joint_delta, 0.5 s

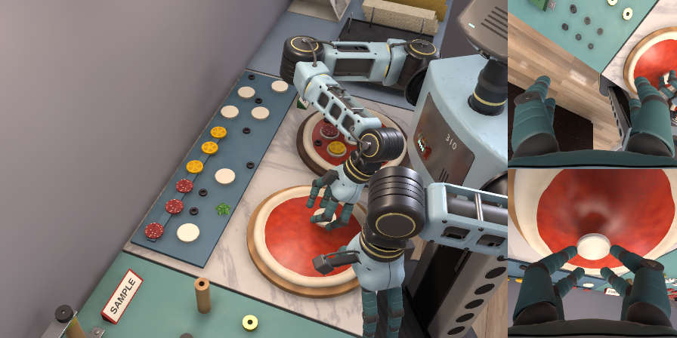R joints 95 13 -88 122 72 -101 22, 368 15 75, 43 -5 -90, 9 100 -1, 43, tips 18 -28 131, 19 32 131, -19 20 130, -19 -20 130. L joints -10 135 28 96 -45 95 -66, 417 318 266, 0 0 -100, 0 -100 0, 112, tips 19 66 131, 19 -66 131, -19 -66 131, -19 66 131. Torso joints 617. Base. Camera 676 659 964, -16 -66 -73, -98 22 2

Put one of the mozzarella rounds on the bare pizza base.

R505383463443496524562485t500502500i500495500m500502500r500498500 L500501501499501501500500
